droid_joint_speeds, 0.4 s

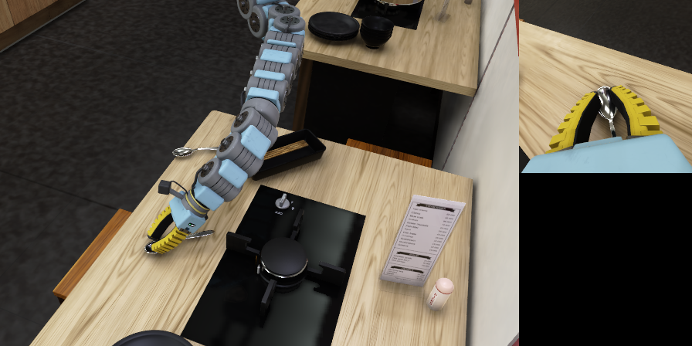R joints -54 30 23 -2 -45 -20 -109, 881 77 22, 49 -53 -69, -74 -68 0, 19. Torso joints 33. Base. Camera 1447 508 897, -69 -23 -68, -37 93 5

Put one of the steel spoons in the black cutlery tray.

[-0.25, 0.03, 0.12, 0.00, -0.07, -0.01, -0.02, 0.63, 0.000, 0.000, 0.000, 0.000]
